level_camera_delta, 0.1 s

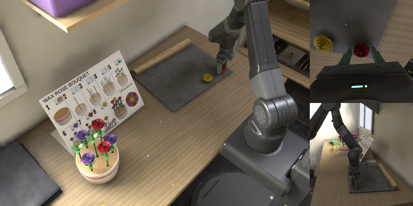R 355 1127 1225, 0 100 0, 55 0 84, 60. Base. Camera 1988, 0 76 65, 100 0 0

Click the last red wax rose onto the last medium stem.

R500500500500500500500 B500500500
